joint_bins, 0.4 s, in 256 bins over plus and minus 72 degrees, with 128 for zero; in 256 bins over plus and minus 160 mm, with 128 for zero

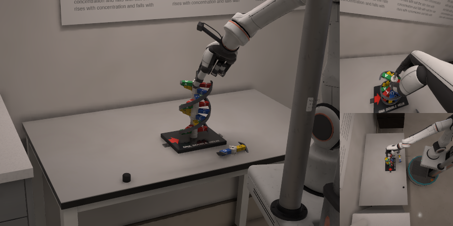R joints -24 0 124 -35 17 71, 591 253 236, 12 41 -90, 96 -27 1, 11, tips 23 43 176, 22 87 178, 9 64 89, -15 61 80, -31 59 73. Torso joints 492. Camera -1015 623 794, 91 -16 -38, -16 -99 3

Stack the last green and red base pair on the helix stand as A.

128 128 127 130 129 126 25 127 114 131 126 143 132 128 128 128 128 128 128 128 128 128 128
